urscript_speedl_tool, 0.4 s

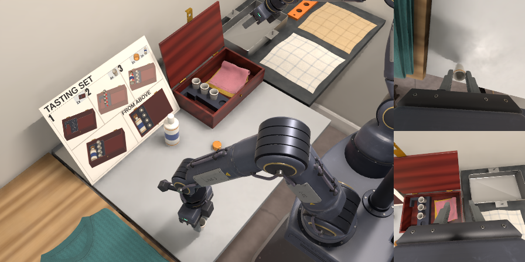R 195 903 1170, -44 82 37, 65 0 76, 45. L 17 1078 496, 13 99 -8, 46 1 89, 30. Base. Camera 1149, 1 80 61, 100 -1 0

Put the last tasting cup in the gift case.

speedl(in_tool([0.000, 0.000, 0.001, 0.00, 0.00, 0.00]), a=5) # right
rq_move(151) # right
speedl(in_tool([0.065, 0.218, -0.048, 0.03, 0.01, 0.19]), a=5) # left
rq_move(196) # left
set_base([0.000, 0.000, 0.000])
